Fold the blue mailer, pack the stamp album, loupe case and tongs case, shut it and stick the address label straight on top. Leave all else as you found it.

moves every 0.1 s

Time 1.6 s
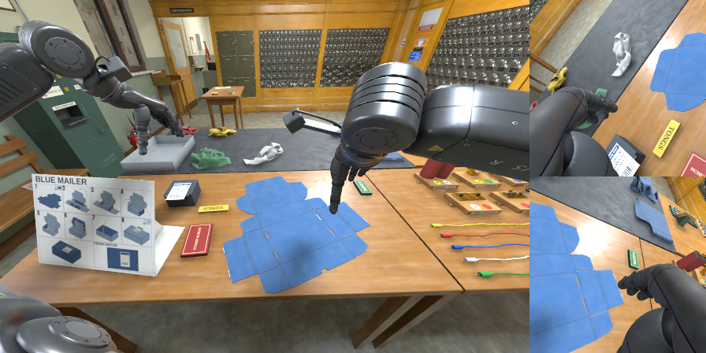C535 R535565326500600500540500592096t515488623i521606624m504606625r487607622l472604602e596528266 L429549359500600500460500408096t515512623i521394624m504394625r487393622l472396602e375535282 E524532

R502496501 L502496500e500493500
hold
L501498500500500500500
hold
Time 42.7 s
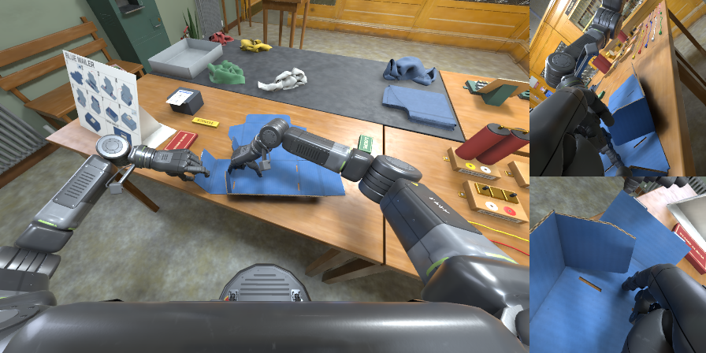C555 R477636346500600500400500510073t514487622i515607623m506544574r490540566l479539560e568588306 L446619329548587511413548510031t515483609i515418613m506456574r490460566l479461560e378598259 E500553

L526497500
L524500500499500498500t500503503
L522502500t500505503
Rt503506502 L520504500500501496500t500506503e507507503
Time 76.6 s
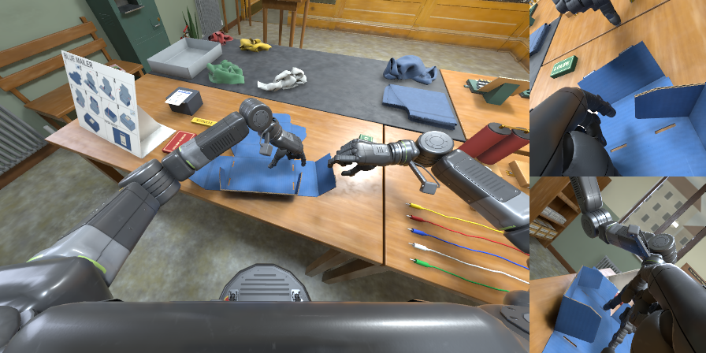C555 R548606328440579513420440495036t515512612i515582613m506544574r490540566l478539560e625582255 L515619344498600499401498489071t515513622i516397624m506456574r490460566l479461560e429591305 E500553

R486497524497501490500e489500530 L463461497498479506500t500499501
R481496536496501485500 L455470496497474508500
R475495546496502481500 L453476496497473508500
R472495552495502478500 L456480497497475507500
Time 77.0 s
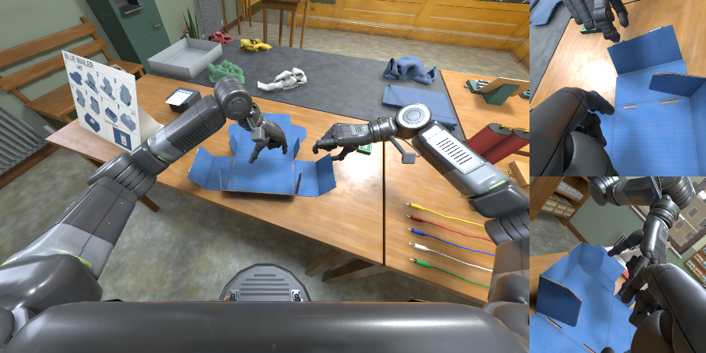C555 R541606343459591508409459499036t515512612i515582613m506544574r490540566l478539560e618582271 L497607343489599494411488456072t515512623i515395624m506456574r490460566l479461560e417585305 E500553

R472494554495502477500 L467485498498481506500
R472494554495502477500 L478490498498487504500
R475495549496502478500e449472555 L489495498499494502500
R478496542497501481500e450471545 L496497498
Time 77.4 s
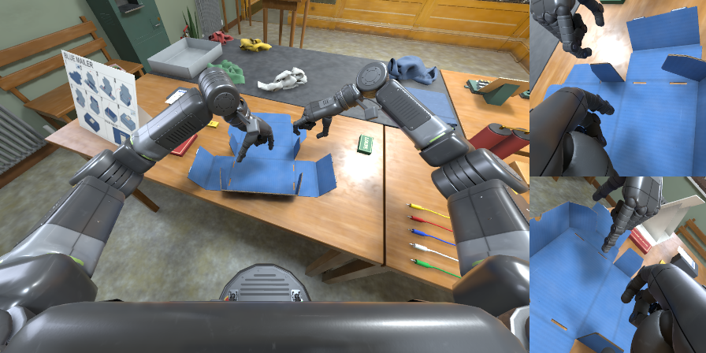C555 R532605364488599501401488503036t515512612i515582613m506544574r490540566l478539560e599574296 L490604342486599490420483442072t515512623i515395624m506456574r490460566l479461560e411582303 E500553

R483497530498501486500
R489498519499501491500
R495499508
R499499502500500498500
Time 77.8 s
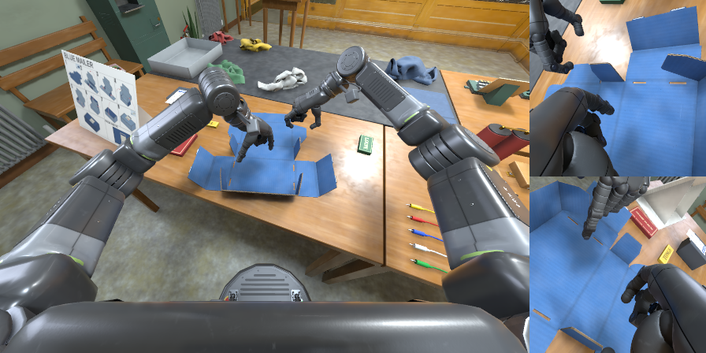C555 R528604371499600500400500504036t515512612i515582613m506544574r490540566l478539560e586567306 L490604342486599490420483443072t515512623i515395624m506456574r490460566l479461560e412582303 E500553

hold
hold
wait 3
R499499498 L499499498
L499499497
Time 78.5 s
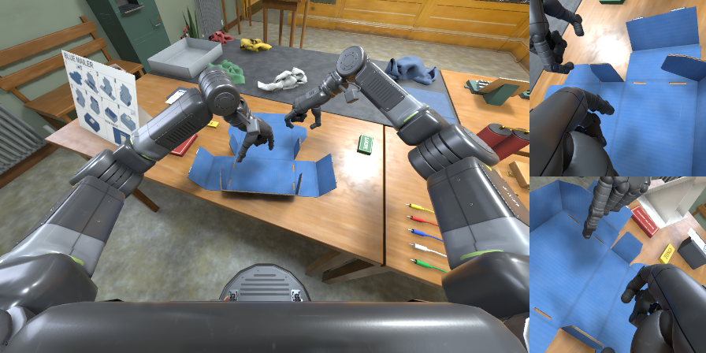C555 R528604371500600499400500504036t515512612i515582613m506544574r490540566l478539560e586567306 L490604342486599490420483443072t515512623i515395624m506456574r490460566l479461560e411582303 E500553

R500499498
hold
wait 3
Li501499500m500500505r500501501
Li503499500m499497522r499501515l501502506
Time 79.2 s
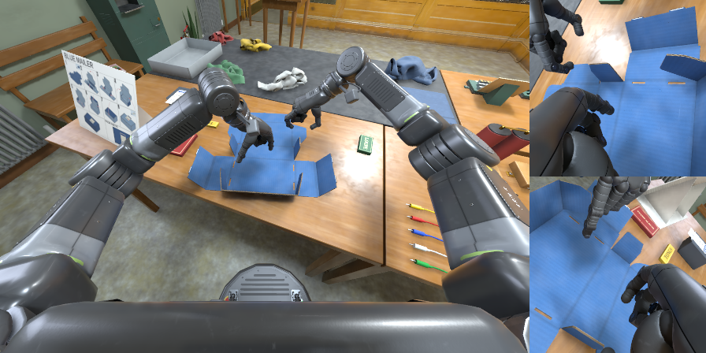C555 R528604371500600499400500504036t515512612i515582613m506544574r490540566l478539560e586567306 L490604342486598490420483443072t515512623i516394624m506456576r490460567l479461560e411582303 E500553

Li505500501m498474543r498488541l500498528
Lm498451542r496452552l496473546
Lm499443525r498438536l493443537
Lm500468507r499449512l492440512
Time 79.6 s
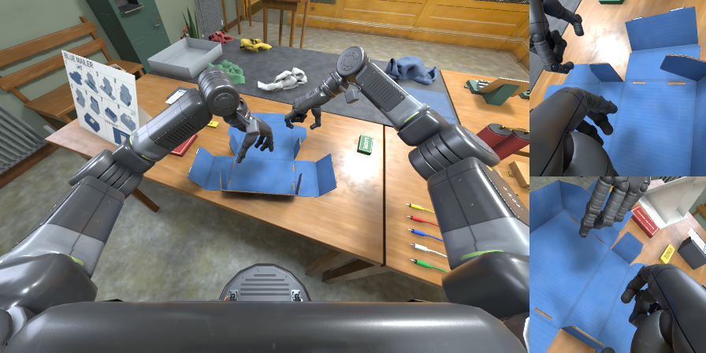C555 R528604371500600499400500504036t515512612i515582613m506544574r490540566l478539560e586567306 L490604342486598490420483443094t515512623i520396625m504411625r487419622l476434608e411582303 E500553

Lm500483500r501479500l497463495
Lr500491499l500487495
Ll500495497
Rt501498503i500504504m500500505r500500502
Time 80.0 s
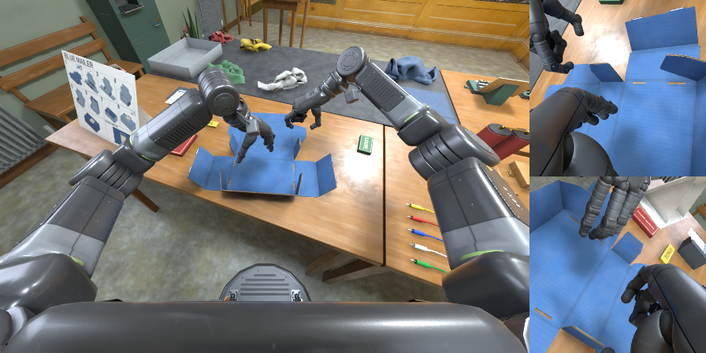C555 R528604371500600499400500504036t515512612i515582613m506544574r490540566l478539560e586567306 L490604342486598490420483443096t515512623i520396625m504394625r487394622l472398603e411582303 E500553

Rt503491509i502512510m499503522r499499515l501498506
Rt499483511i503519511m498525543r497515543l501502528
Rt498481507i504515506m498557542r496548552l497527546
Rt499487502i505510501m499557525r498561536l492556538
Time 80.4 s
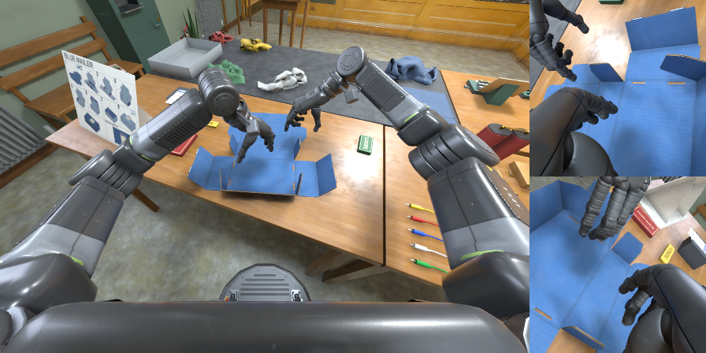C555 R528604371500600499400500504075t515495623i518602625m504569619r488556611l479542591e586567306 L490604342486598490420483443096t515512623i520396625m504394625r487394622l472399604e411582303 E500553

Rt501493500m500531508r500550511l492560513
Rt500497500m500513500r501520499l496537495
Rm500505499r500509498l500515494
Rt499501500i500496501m500502498r500501499l501500500
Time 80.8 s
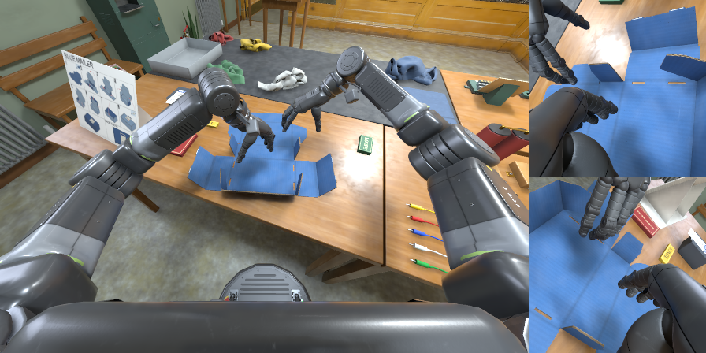C555 R528604371500600499400500504096t515488623i521606624m504605626r487603622l471601604e586567306 L490604342486599490420483443096t515512623i520396625m504394625r487394622l472399604e411582303 E500553

R500503499t500506501i500489501m500494499r500495500l501491504 L500499497500497501500
R500509498t500511501i500485501m500488500r500488500l501490504 L500500493499494501500
R500518498t500515501i500488500m500487500r500488500l500491503 L501501486498489502500e500499501
R500526499t500513500i500488500m500488500r500488500l500491502 L502502479497484503500
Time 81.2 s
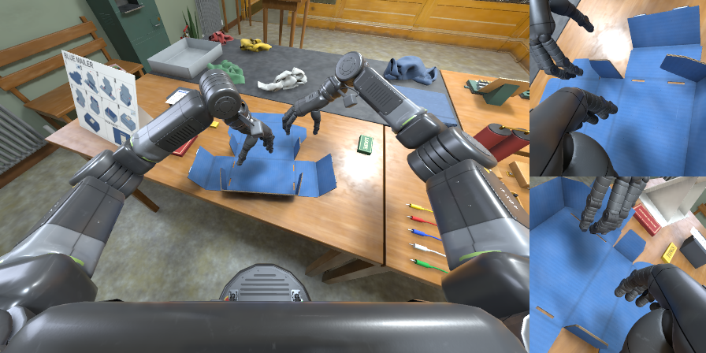C555 R529608371500600499400500504078t515499624i521590625m504594625r487593621l473591608e586569305 L490604339486598487425481437096t515512623i520396625m504394625r487394622l472399604e411582303 E500553

R500531499t500512500i500488500m500488500r500488500l500488501 L502505474497480503500
R499532499t500513500i500488500m500488500r500488500l500487500 L502510473496478503500
R499527498t500512500i500489500m500488500r500488500l500495500 L502521476496480503500
R499520498t500510500i500495500m500490500r500495500l500496500 L502531482497486503500
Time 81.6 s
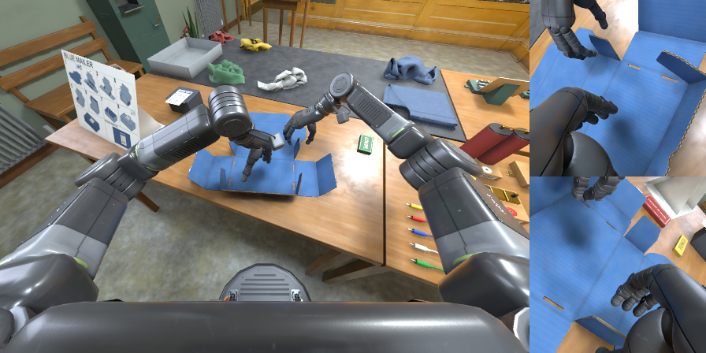C555 R528621371500600499400500504047t515515624i521576626m504579625r487578622l472577609e585575304 L491609329486597478447474419096t515512623i520396625m504394625r487394622l472399604e413585303 E500553

R500513499t500502500i500497500m500495500r500495500 L501539489499492502500
R499508499t500503500m500497500r500497500 L500543495
R499503499i500497500m500499500 L499537498500499500500
Rt499500500i500499500 L499525499
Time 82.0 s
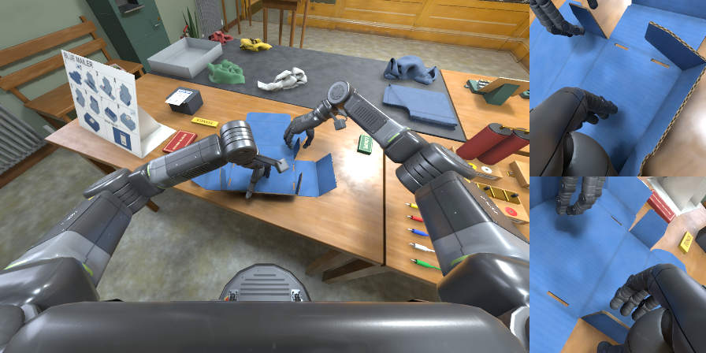C555 R528625371500600499400500504037t515520624i521572626m504573625r487573622l472575609e585577304 L491625326486596476453472416096t515512623i520396625m504394625r487394622l472399604e412593298 E500553

Rt500501500 L499513499
Ri500501500 L500505499500500500500
hold
hold
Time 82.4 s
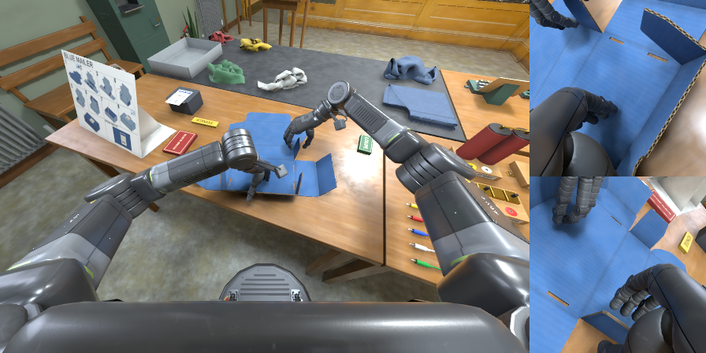C555 R528625371500600499400500504036t515521624i521572626m504573625r487573622l472575609e585577304 L491628326486596476454472416096t515512623i520396625m504394625r487394622l472399604e412595297 E500553

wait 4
R500498499
hold
hold
hold
Rt500504500i500496500m500496500r500496500l500496500
Rt500505500i500494500m500495500r500495500l500495500 L499499499
Rt500505500m500495500r500495500l500495500
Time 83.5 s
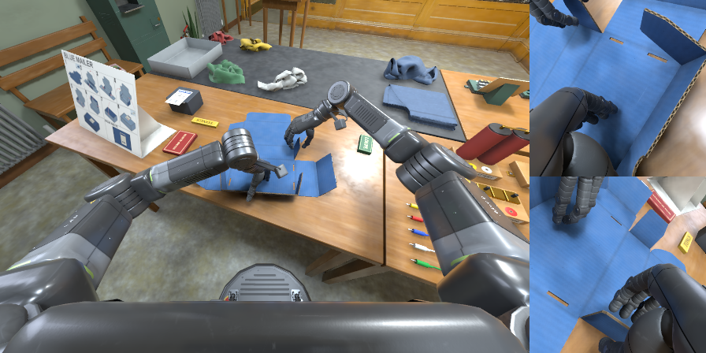C555 R529625371500600499400500504028t515525624i521568626m504569625r487569622l472571609e585577304 L491628326486596476454472416096t515512623i520396625m504394625r487394622l472399604e412594297 E500553

Rt500505500i500494500m500495500r500495500l500495500
Rt500504500i500494500m500495500r500495500l500495500
Rt500504500i500494500m500495500r500495500l500495500
Rt500504500i500494500m500495500r500495500l500494500
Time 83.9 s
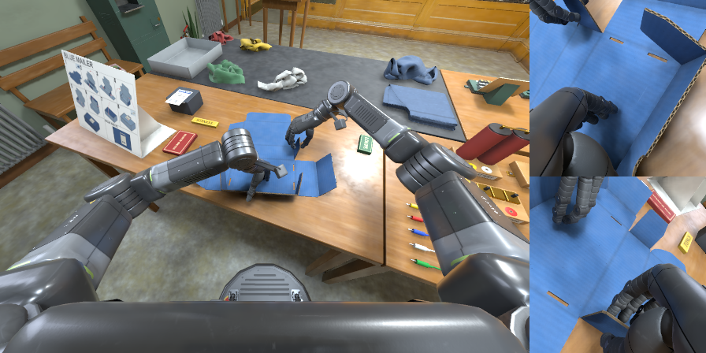C555 R529625371500600499400500504017t515530624i521561626m504562625r487563622l472565609e585577304 L491628326486596476454472416096t515512623i520396625m504394625r487394622l472399604e412594297 E500553

Rt500504500i500494500m500495500r500495500l500494500
Rt500505500i500494500m500495500r500495500l500494500
Rt500505500i500494500m500495500r500495500l501494500
Rt500505500i500494500m500495500r500495500l501494500
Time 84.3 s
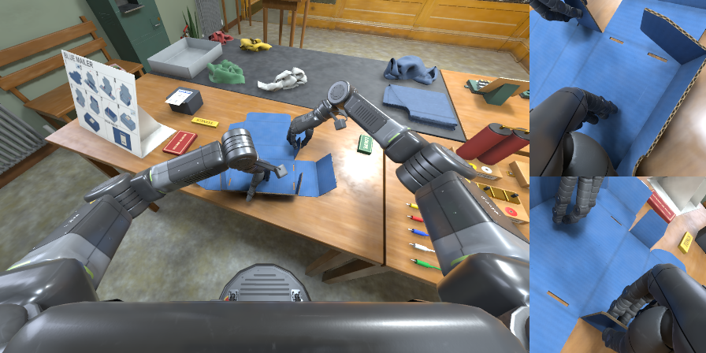C555 R529625371500600499400500504004t515535625i521554626m504556625r487557622l472557610e585577304 L491628326486596476454472416096t515512623i520396625m504394625r487394622l472399604e412595297 E500553

Rt500505500m500495500r500495500l500495500
Rt500501500m500497500r500494500
Rt500506498i499495498m500500499r500493500l500495500
Rt501511496i499493497m500500499
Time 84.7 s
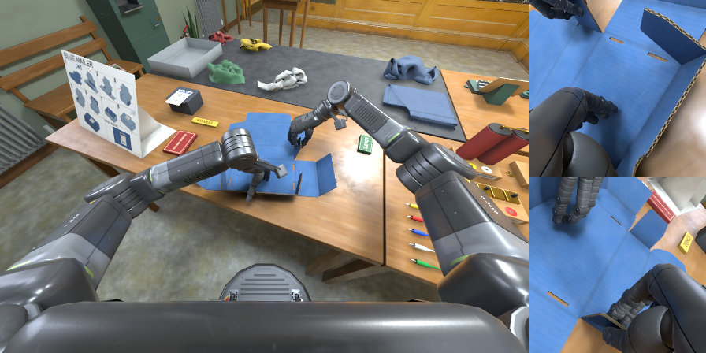C555 R529625371500600499400500504001t515537625i521552626m504553625r487550622l472551610e585577304 L491628326486596476454472416096t515512623i520396625m504394625r487394622l472399604e412594297 E500553

Rt501514495i499492497m500499499r500498499
Rr501497498
Ri499491497m500498499
hold
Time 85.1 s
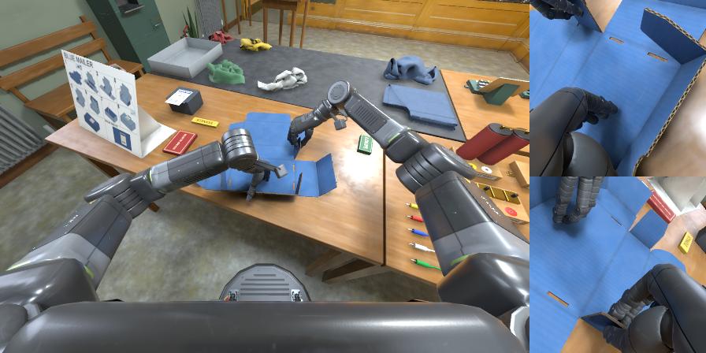C555 R529625371500600500400500504000t515538624i521552626m504552624r487550622l472549610e585577304 L491628326486596476454472416096t515512623i520396625m504394625r487394622l472399604e412594297 E500553

L500499502498500501500
Rr500497499 L501500506495500503500
L501499511493500504500
L501497515492500504500
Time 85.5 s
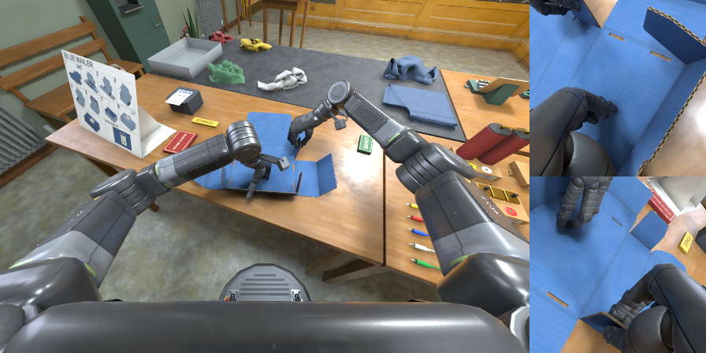C555 R529625371500600499400500504000t515538624i521551626m504552624r487550622l472549610e585577304 L491628329482593469455464418096t515513623i520396625m504394625r487394622l472399604e415593299 E500553

L501496515493500504500
L501499511495500503500
L500501508
L499503506t500498501
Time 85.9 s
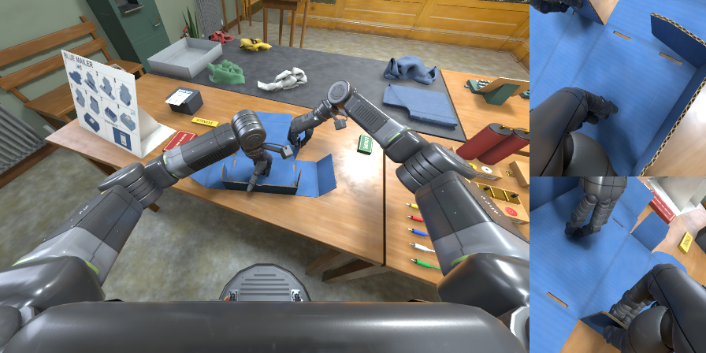C555 R528625371500600500400500504000t515538624i521551626m504552624r487550622l472549610e585577304 L491628333479590463456457421096t516515622i520396625m504394625r487394622l472399604e419591302 E500553

L500505505
L500508503t499495502
R499499498502500500500 L499509501t499492503
R499498496504500500500 L498511500t499489504
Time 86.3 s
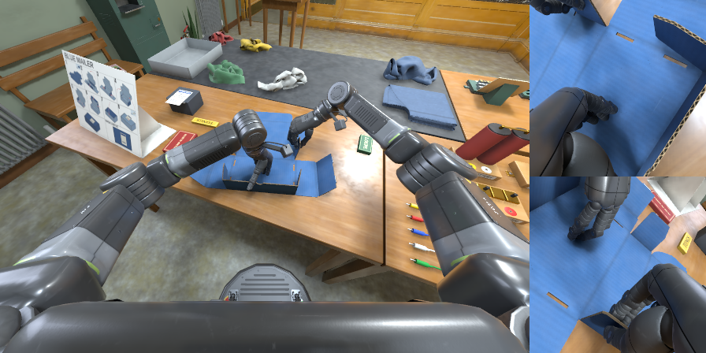C555 R528625371500600501400500504000t515538624i521551626m504552624r487550622l472549610e585577304 L492629335479591463456458421096t516520620i520396625m504397625r487394622l472399604e420591303 E500553

R499497494508500500500e518500491 L498511499t499487505m500496500
R498497491512500499500 Lt499484506m500495500
R497496487517500499500 Lt499482506m500493500
R496496484520500499500r501496498 Lt499480506m500492499
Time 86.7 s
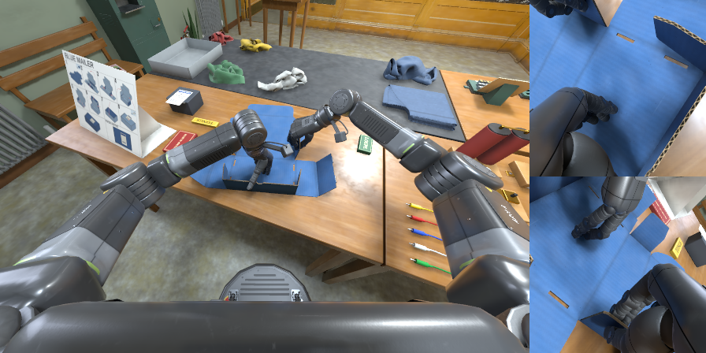C555 R528624368501598520400500504000t514538624i520552626m504552624r487550622l472549610e594578299 L492629336479591463456458421096t515521619i520396625m504398625r487394622l472399604e420591303 E500553

R496497481521500498500 Lt499478507m500491499
R496499480520500498500 Lt499477506m500490499
R495500479519500499500 Lt500477506m500489499
R494502477518500499500 Lt500476506
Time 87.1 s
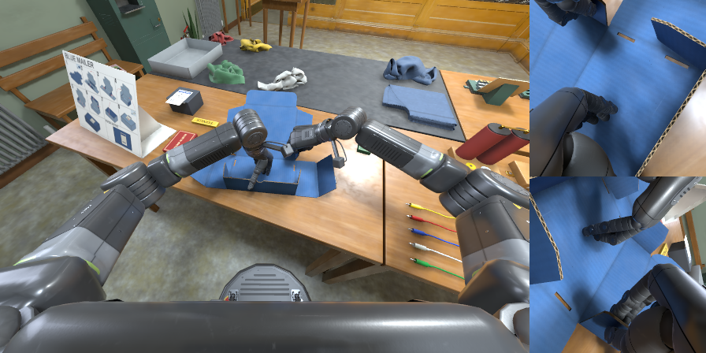C555 R527623362504588547400502505000t513537624i520551626m504552624r487549622l472549610e604580290 L492629336479591463456458421096t515511623i520396625m505398625r487394622l472399604e421591303 E500553

R494505477517500499500 Lt500480505m499488499
R495508477515499499500t504514496m500500501r501497499 Lt500483504m499487499
R496510479511499500500 Lm499487499
R496512481508500500500t506514495i500492497m500499499 Lt500484503m499487498
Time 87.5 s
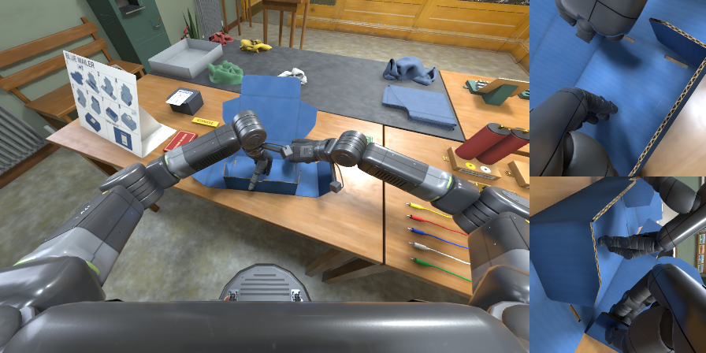C555 R526625355504577564400502504000t513537625i520551626m504552625r487549622l472549610e610584283 L492629336480591465456459420096t515510624i520396625m504396626r487394622l472399604e420591303 E500553

R498513485506500500500 Lm499487498
R498514488505500500500 Lt499487503m499486498
R499513491504500500500
R499511493504500499500 Lt499489502m499485497
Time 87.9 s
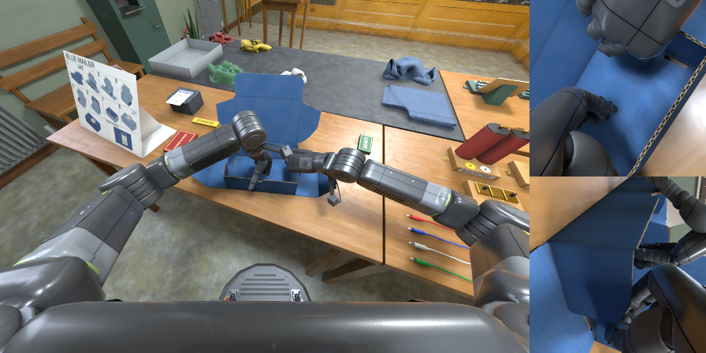C555 R525629351505571570400502504000t514537624i521551626m504551623r487549622l472549610e612589278 L492629336480592465456460420096t515510624i520396625m504396626r487394622l472398604e420591303 E500553

R499509495503500499500m500500501 Lt499488503m499485497
R499507497 Lt499489502
Lt499491502m499484497
Lm499483496
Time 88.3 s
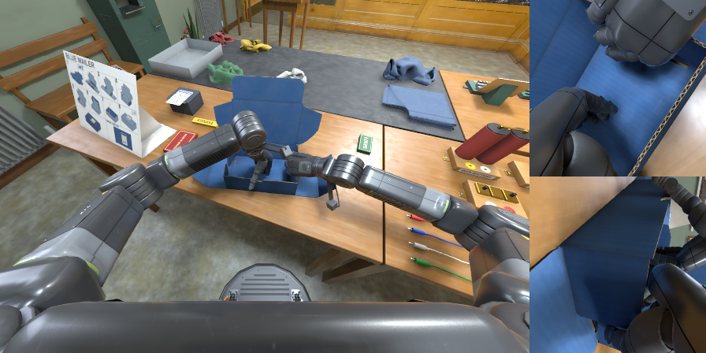C555 R525630350505569572400503504000t514537624i521551626m504552625r487549622l472549610e612591276 L492629336480592465456460420096t515509624i520396625m504396626r487394622l472398604e420591303 E500553

hold
Rt506514496 Lt499492502m499482496
Lm499481496
Lt499492502
R500503500501500501500t506519493i499489496m500498499 Lm499480496
R500504500506500500500t507528487i498484493m501495497r501495498
R500505500509500500500l501498499 Lt500492502m499479495
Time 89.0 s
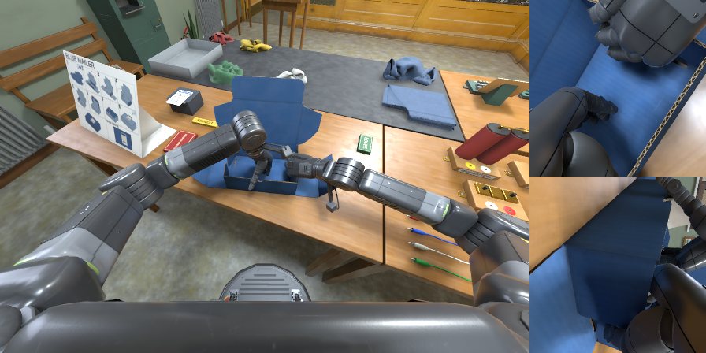C555 R525631350505565576400503504000t515538624i523551626m504551624r487549622l472549610e612592274 L492629336480592465456460420096t515510624i520396625m504396626r487394622l472398604e420591303 E500553

R499505500510501499500t507529486i497483492m500494497
R499504500508501499500t506529487r501494497 Lm499478494
R499503500506500500500 Lt499494501
R500503501
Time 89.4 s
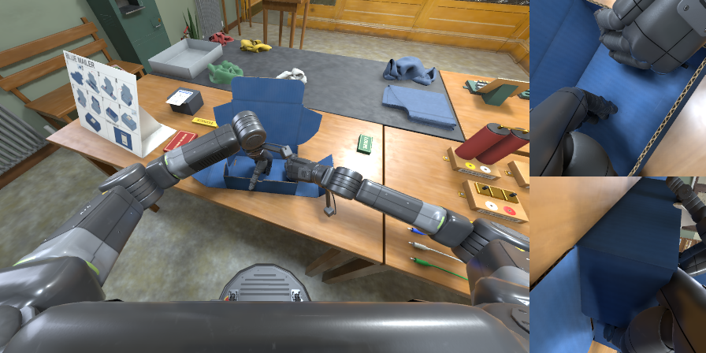C555 R525631350505557582400502505000t516538624i521551626m503551624r487549622l472549609e612596271 L492629336480592465456460420096t515509624i520396625m504394625r487394622l472398603e420591303 E500553

R500504501502500500500 Lm499479494
Lt499495501m499479495
Lt499496501
Lm499482496
Lt499497500m499483496
